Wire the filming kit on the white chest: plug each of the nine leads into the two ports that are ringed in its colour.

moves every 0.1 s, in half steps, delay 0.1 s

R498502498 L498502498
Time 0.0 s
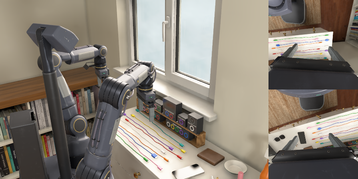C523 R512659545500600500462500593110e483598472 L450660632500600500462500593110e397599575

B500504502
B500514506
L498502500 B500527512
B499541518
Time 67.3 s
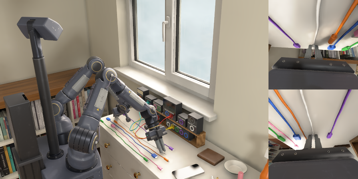C523 R534731571531584455582500557010e462627588 L463730680466570562412500453011e442624636

L500504500
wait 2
R496486500
R494468502500498500500
R490448507500492500500
R489438509500484500500
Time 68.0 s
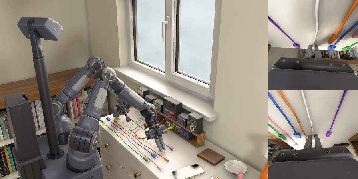C523 R534726572532584456581500558010e459622585 L463730680466570562412500452011e442624636

R491440511500476500500
R495450510498472500500 L500500500
R495456512498470500500 L500484496
R495456512500468500500 L499460490500502500500
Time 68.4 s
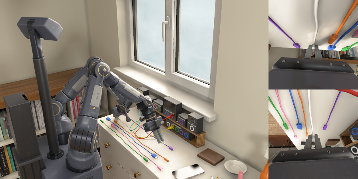C523 R532714574539584462570500572010e452613578 L463730680467571562412500453011e441623636

R493454510500468498500 L500434472500510500500
R495454510500468498500 L503416456500518500500
R495454512500468500500e486462439 L507410445500526500500e429436478
R495456512500468500500 L508412439500532502500
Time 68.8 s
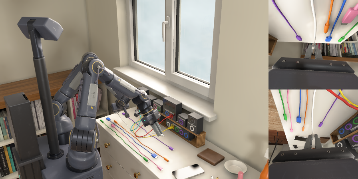C523 R531704577547584472551500586010e448606567 L464715674473571565408501461011e430612632

R497460512500468500500 L510416435502536502500
R503466510500468500500 L512422431502536500500
R511474509500470500500 L522436427500534500500
R519482509500470500500 L531452422500534500500
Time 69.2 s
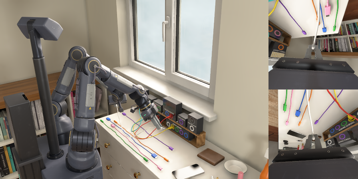C523 R531696580552584484529500596010e447600556 L467698660491571570401500486011e416603627

R528490506500468500500 L541472415500536500500
R536498504500468500500 L548484407500538500500
R540506504502468500500 L554496404500536500500
R544510501502468500500 L556500404500534500500
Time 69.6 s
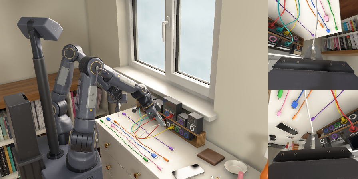C523 R538694581554584496507500600010e454599549 L476692641509570570401500513011e416602621

R544512501500468500500 L556502404500536500500
R544512501500468500500 L558502406500538500500
R544510503500468500500 L563504424498536500500
R544510501502468500500 L569506448498536498500
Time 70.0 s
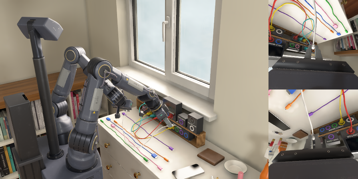C523 R548696582553584509483500599010e465601542 L489692621527570566408499539011e421604614

R544512503502468498500 L575508479500536498500
R544510503500470498500 L581510507500538500500e522514527
R542510503500468500500 L586512533500538500500
R540512504500468500500 L589514549500536498500
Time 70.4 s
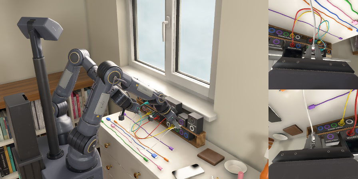C523 R558698582550584521461500592010e477605534 L506693618543571556421499562011e426607617

R542522505500474500500 L593516544500536498500
R541534512500482500500 L592520534500534500500
R533534514500490500500 L579538515500528500500
R521526513 L562558500500522498500
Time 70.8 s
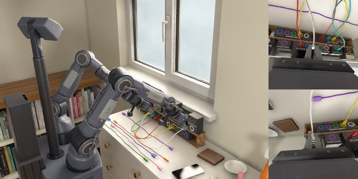C523 R567703584545584530446500584010e488611531 L526697626556571543439499579011e434613623

R506514508 L538576498
L518582505
L521580511
R498500500 L531568512
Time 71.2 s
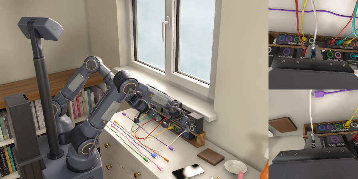C523 R569706585545584530445500584010e489613532 L534713626559571539445500584011e445622621

L533552512
L529534510
L516514505
hold
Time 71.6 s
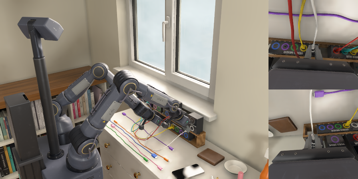C523 R570706585545584530445500584010e489613532 L541722628559571539445500583011e451630621

hold
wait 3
R496500502 L496500502
hold
L496502502
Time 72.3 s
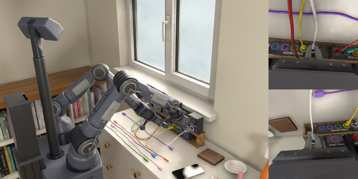C523 R569706586545584530445500584010e489613532 L542722629559571539445500584011e450630621

L496502502
hold
hold
R498500500500500498500 L498502502498502500500
R502500500 L500502502
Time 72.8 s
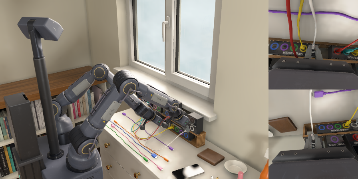C523 R569706586546584530445500584010e489613533 L542723629559571538445500584011e450630621

R504500504 L504500506
R506500506 L506500506
R508500507 L506502508
R508500507 L506502508
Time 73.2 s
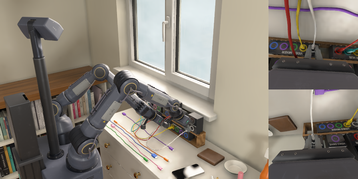C523 R571706587546584530445500584010e490613533 L543723630559571538446500584011e451631622

R510500507 L508500507502500498500
R513498509502500498500 L511498509
R515498511 L513498511
R515498509502500496500 L515498513
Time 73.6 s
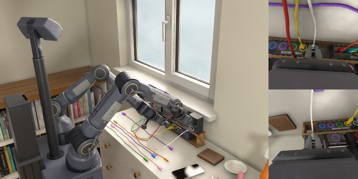C523 R572706587545584530445500584010e491615534 L544723631559571538446500584011e452632623

R519498513 L517496513502500496500
R521496515504502494500 L519496515
L519496515504500494500
hold
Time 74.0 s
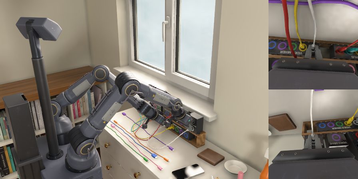C523 R573706588545584529446500584010e492615535 L546723631559571538446500584011e452633623

hold
hold
R504500502502500496500 L502500504500500498500
R496502496500500498500 L494502498e494492506
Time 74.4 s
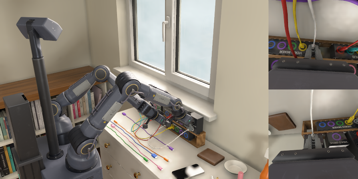C523 R574706588546584530446500584010e492615535 L546723632559571538446500584011e452633623

R494502496 L492502498e494492504
R494502496 L492502498500500500500
R494502496500500500500
hold
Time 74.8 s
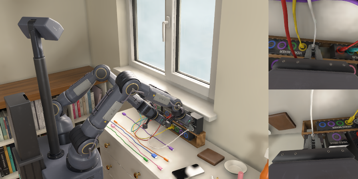C523 R574706588546583530445500584010e491614535 L546723632560571538446501584011e452632624

R496500500500500500500 B500500500
hold
hold
hold
R496500500500500500510 L494502498500500500510
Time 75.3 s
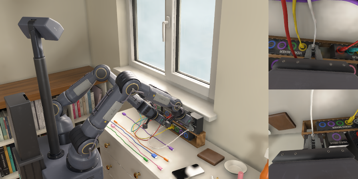C523 R574706588546583530445500584010e491614535 L546723632560571538446500584011e452632624

R496500500500500500508 L494502498500500500507
hold
hold
R498498500 L496500500
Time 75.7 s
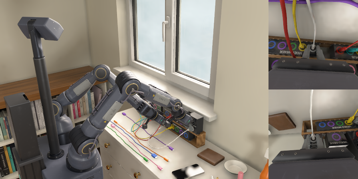C523 R573706588546583530445500584019e491614534 L545723631560571538446500584017e452632624

R490488493 L484494493
R477472485498502500504 L469482484
R471468482498512500500 L453456479
R471474486500526500500 L445432485500500502508
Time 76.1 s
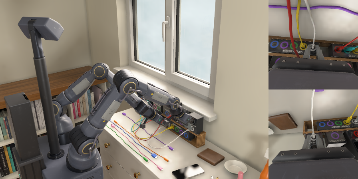C523 R570701586547584528448500586022e487611533 L540718629560570538446500584018e448626623

R473484492500534500500 L452414495498496502500
R478490493500536500500 L462406504496492504500
R479494491500538500500 L463426520496482504500
R479494489500540500500 L456458539496470504500
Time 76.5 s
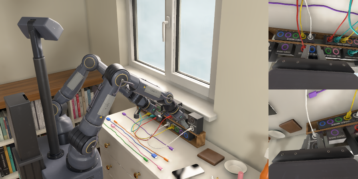C523 R566699584552584517468500595022e480607540 L532701628557572539443501582026e438617625

R479494491500540500500 L451482549496464504500
R479496491500538500500 L451488553496462504500
R479496489500538500500 L451492553498462502500
R477496489500538500500 L451496553498462502500
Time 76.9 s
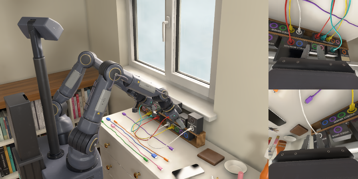C523 R562697582555584500500500600022e471606553 L521697640541575552421501562026e433612627

R477498491500538500500 L451498551496464502500
R478500495498538500500 L451502553496464502500e489496519
R478504495498538500500 L449506553496462500500
R480508497500536500500 L451508551496462500500
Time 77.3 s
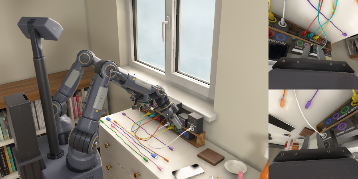C523 R557697580552584485528500596022e465607562 L511697651525577558408501538026e431611630

R480510497500538500500 L449508551496464500500
R478512497500538500500 L451508551496464500500
R478512499500536500500 L451510551494464500500
R478512497500538500500 L449510551494462500500
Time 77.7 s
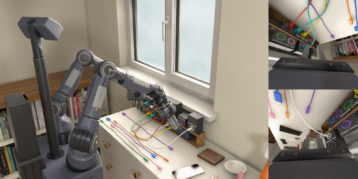C523 R553699580546584471553500585022e463612571 L501698662509579560401502513026e429611632

R478512497500538500500 L449510551496462500500
R476512497500538500500 L451508547496464500500
R476520497500538500500 L451508547496464500500
R478532499500536500500 L451508547496464500500
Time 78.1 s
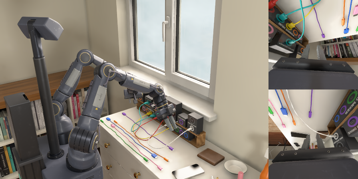C523 R549702580536584459575500567022e462617578 L491700673493581558401502485026e428612636

R484562497500526500500 L449508549496462500500
R492586498500514500500 L453508547496464500500
R496584496 L453518547496464500500e496512530
R498562500 L453532545496464500500
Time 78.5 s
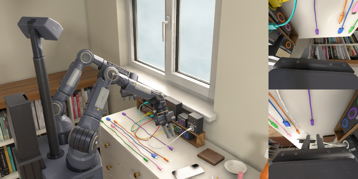C523 R547717579530584454583500556022e466626586 L481702683478583551409501459026e427614641

R498534498 L464560532496474500500
R498514498 L481586515498486500500
L494582502
L498558498
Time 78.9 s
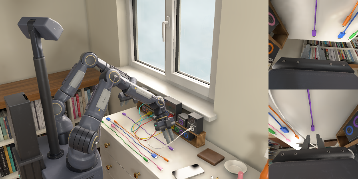C523 R546721579531584455583500556022e467628587 L476717688471584546415500447026e433620645

L498532498
hold
hold
hold
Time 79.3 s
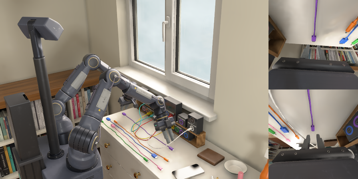C523 R546721579531584455583500556022e467628587 L476721688472584546415500448026e435622646

hold
hold
R500502498 L500500496
L502500496
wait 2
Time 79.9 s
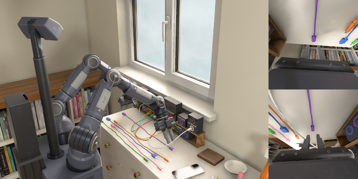C523 R547721579531584455583500556022e467628587 L476721688472584546415500448026e435622645

hold
R498514498500502500500 L498514498
R498526498 L498528498500498500500
R498536498500502500500 L498536500
R498536498500502500500 L498536500
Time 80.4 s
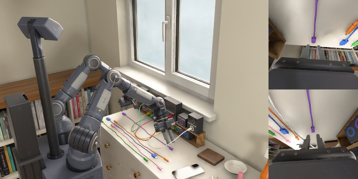C523 R546724579530584454583500555022e468630588 L476724688471584546415500447026e437624646

R498534498500502500500 L498534498502498498500
R498528498500502500500 L498530498
R498518498 L500516498500498500500
hold
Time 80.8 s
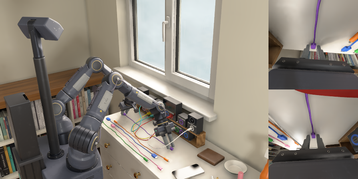C523 R546731579529584454584501554022e470634590 L476731688471584546416501446026e440627646

hold
R500504498500500500478 L500504498500500500474
hold
hold
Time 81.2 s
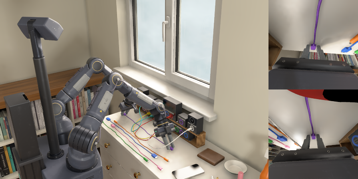C523 R546731579530584454584500554020e470634590 L476731688470584546416500446026e440627646

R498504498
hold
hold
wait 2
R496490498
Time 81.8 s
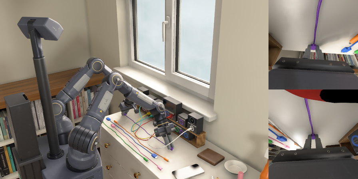C523 R546731579530584454584500554013e469634590 L476731688470584546416500445017e440628646

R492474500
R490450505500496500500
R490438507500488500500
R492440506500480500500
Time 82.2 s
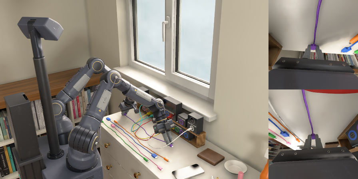C523 R545722580531584455582500557014e466628587 L476731688470584546416500445017e440627646

R494452506500474500500 L498500498
R497458508500472500500 L500482494
R498458506500472500500 L499458486500502498500
R496456506500472500500 L496434468500510500500e459452486
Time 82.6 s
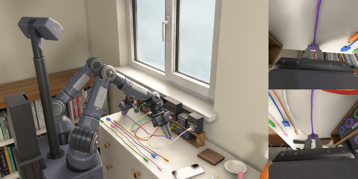C523 R544713582538584461571500571013e461621583 L476728687471584546416500446017e439627646

R496456506500470500500 L491422448500518500500
R497456508500472500500 L488420433500526500500
R497456508500472500500 L487422425500530500500
R498460506500472500500 L487428423500532502500
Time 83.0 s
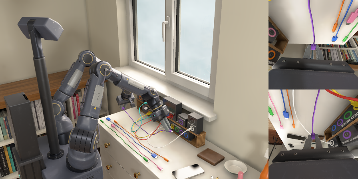C523 R544702584546584471552500585013e456611573 L474710674480584550408501462017e426612639

R500464504500470498500 L489430421500532502500
R504470500500470500500 L495436416500532500500
R508474494500472500500 L504444410500534500500
R513482487502472500500 L520460403500534500500
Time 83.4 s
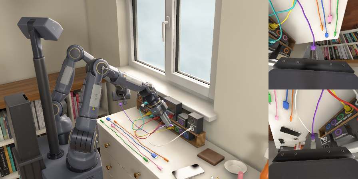C523 R545695584552584482533500595013e455605564 L474696656493584554401501486017e414603633

R517490483500470500500 L532474398500534500500
R523498477500470500500 L544488397500534500500
R526502470500472500500 L548496399500534500500
R528506468500472500500 L550502401500534500500e530508474
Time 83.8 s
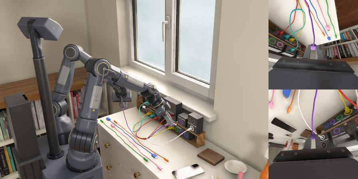C523 R550693580554584493512500599013e460602554 L482692635506584554401500511017e416603626

R528506468500470500500 L554502400500534500500
R528508468502472500500 L562504408500534500500
R528506466502472500500 L573506415498536500500
R526506468500470500500 L586508435498536500500
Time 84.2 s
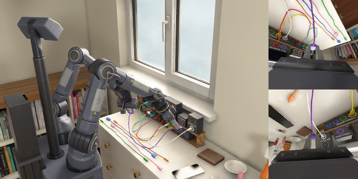C523 R556695573554584506490500600013e467601542 L496692615519584551407500535017e425606619

R526506468500470500500 L597508448500536498500
R526506468500472500500 L606510463500534498500
R526506468500472500500 L608510471500534498500
R524506470500470500500 L607510477500534498500
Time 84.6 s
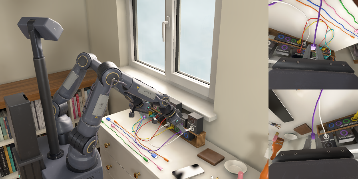C523 R562696566551584517469500595013e474603529 L518694606531584544419500558017e437614615

R524506470500470498500 L607510477500534498500
R524506470500472498500 L607512481500532498500
R522506473500474500500 L609518483500534498500
R515504479500482500500 L600528492500530498500
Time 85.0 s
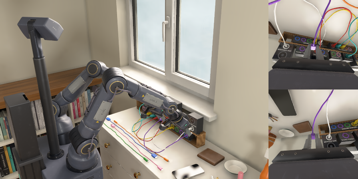C523 R568697560547584527451500587013e480606518 L542697601541584535435500576017e449627612

R507502488500488500500 L586542501500526498500
R502500494 L559558506500518498500e542566505
L533570510
R498500500500500498500 L517576511
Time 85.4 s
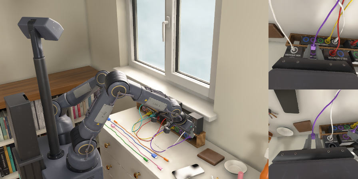C523 R569697558546584530446499584013e481607515 L555708601546584530446500584017e458641613

L511574511
L506562508
L504548506
L500524504
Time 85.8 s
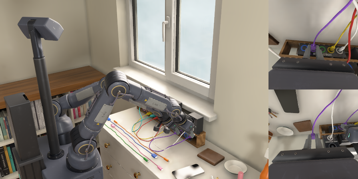C523 R570697558546583530446500584013e481607515 L558722603546584530445500584017e461648612

L498510502
hold
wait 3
R496502502 L496500502
R494502502
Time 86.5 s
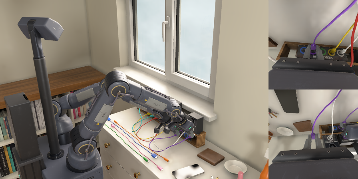C523 R570697558546584530446500584013e481607515 L558723603546584530445500584017e461648612

L496500504
L496500502
hold
hold
L502500504
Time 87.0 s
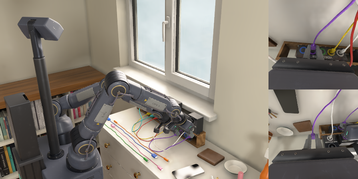C523 R569697558546584530446500584013e481607515 L558723603546584530445500584017e461648612

L506502508
L509502509
L511500509
L511498509
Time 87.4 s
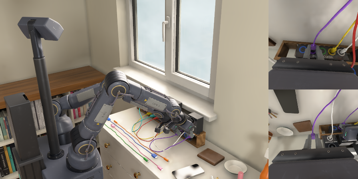C523 R569697558546584530446500584013e481607515 L560723605546584530445500584017e462651612

L509500509
L511498511
L517498513502500496500
L519498515
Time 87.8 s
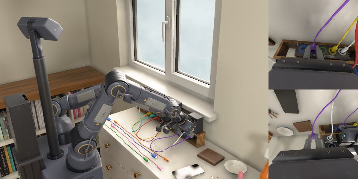C523 R569697558546583530446500584013e481607515 L561723605544585529445500584017e463653612

L521496517503502492500
L519496515
hold
hold
L504498506502500496500
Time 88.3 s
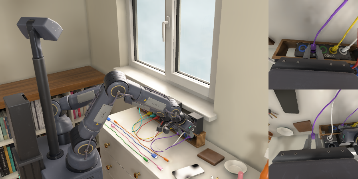C523 R569697558546583530446500584013e481607515 L562723606545584530446500584017e463654612

L494500498500500498500
L492500498
hold
hold
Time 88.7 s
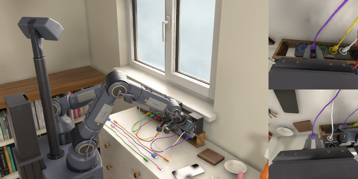C523 R570698559546584530446500584013e481607515 L562723606546584529446500584017e463652612

hold
L496500500500500500500
hold
hold
